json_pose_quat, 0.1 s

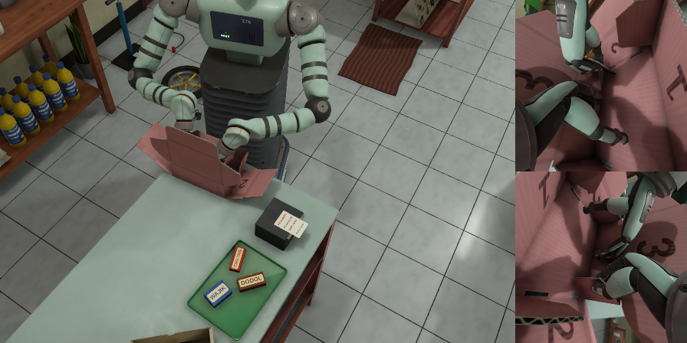R 527 -85 852, 31 -32 -90, 72 69 1, 0, tips 13 35 104, 17 44 105, 1 45 104. L 535 20 837, 11 5 -99, -45 89 0, 77, tips 19 5 104, 18 -84 105, 3 -86 105. Base. Camera 1463 382 2180, -58 -13 -80, -23 97 2
{"right": {"position": [0.527, -0.085, 0.852], "rotation": [0.212, 0.383, 0.895, -0.087], "gripper": 0.000, "thumb": [0.013, 0.035, 0.104], "index": [0.017, 0.044, 0.105], "middle": [0.001, 0.045, 0.104]}, "left": {"position": [0.535, 0.020, 0.837], "rotation": [0.061, -0.231, 0.971, 0.013], "gripper": 0.077, "thumb": [0.019, 0.005, 0.104], "index": [0.018, -0.084, 0.105], "middle": [0.003, -0.086, 0.105]}, "base": [0.000, 0.000, 0.000]}

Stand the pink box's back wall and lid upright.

{"right": {"position": [0.527, -0.087, 0.845], "rotation": [0.206, 0.384, 0.895, -0.091], "thumb": [0.020, 0.066, 0.085], "index": [0.016, 0.020, 0.091], "middle": [0.004, 0.035, 0.099]}, "left": {"position": [0.532, 0.029, 0.861], "rotation": [0.013, -0.189, 0.982, 0.001], "gripper": 0.080, "thumb": [0.014, 0.007, 0.105], "index": [0.018, -0.085, 0.105], "middle": [0.003, -0.087, 0.105]}}
